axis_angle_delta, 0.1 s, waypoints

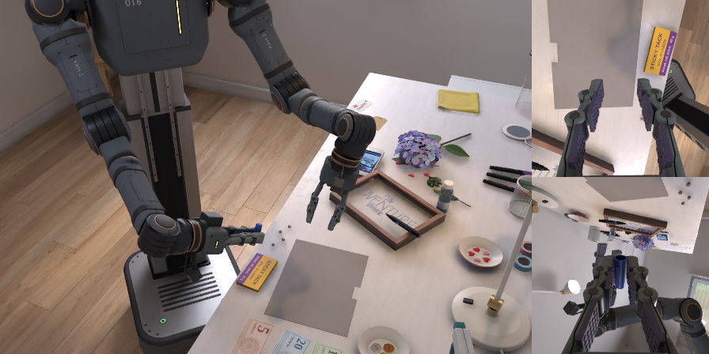R 546 87 201, -17 88 -45, -94 -27 -18, 13. L 529 261 180, 7 -33 -94, -55 -80 24, 40. Camera 1327 -172 990, -74 28 -61, 35 94 -1

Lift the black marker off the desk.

right position: -0.4 -0.5 2.0; rotation: 0.36 -0.77 0.53 8.7; gripper: 0.0
left position: -0.7 4.6 -1.5; rotation: 0.38 0.21 0.90 8.3
